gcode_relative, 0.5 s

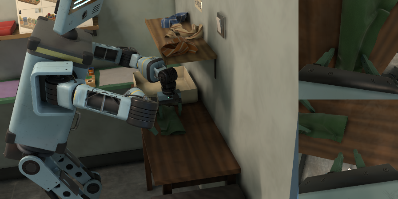R 399 -96 66, 44 19 -88, 39 -92 0, 33. L 513 107 21, 1 0 -100, -100 0 -1, 83. Base. Camera 254 -1623 994, 8 89 -45, 99 -13 -8

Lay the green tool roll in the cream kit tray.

T2 G91 G1 X-0.1 Y0.0 Z-4.4 A0.0 B0.0 C0.0 S76.7
